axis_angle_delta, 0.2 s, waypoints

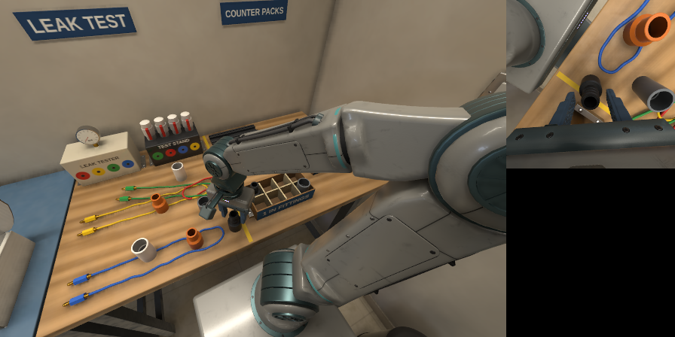R 275 42 63, -1 0 -100, 72 69 -1, 49. Base. Head -26 46. Camera -4 115 548, 63 -30 -72, -43 -90 0

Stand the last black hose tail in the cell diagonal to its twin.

position: 0.0 0.0 0.0; gripper: 1.5
base: 0.0 0.0 0.0
head: -0.1 0.0
